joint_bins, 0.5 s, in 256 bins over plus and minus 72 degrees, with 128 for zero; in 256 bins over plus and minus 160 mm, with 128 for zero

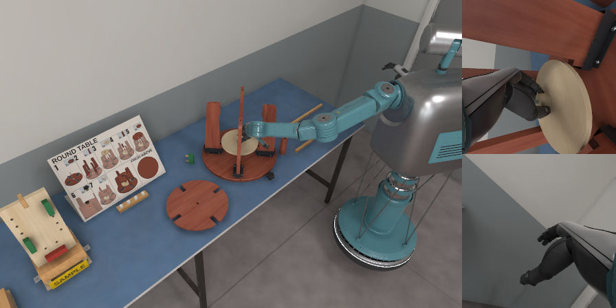R joints 20 18 -9 105 27 -33 -2, 619 -201 137, 63 23 -74, 73 17 67, 84, tips 15 -3 124, 21 96 126, 4 96 125. L joints 117 115 -123 61 -38 41 61, 266 792 110, 26 50 -82, -90 43 -2, 25, tips 15 -26 124, 21 -66 125, 4 -65 125. Torso joints 254. Base. Camera -942 1115 1216, 70 -16 -70, -21 -98 2

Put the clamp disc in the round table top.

128 128 128 128 128 128 128 223 128 128 128 128 128 128 128 128 128 133 127 121 125 131 127 124 26 128 128 128 128 128 128 128 128 128 128 128 128 128
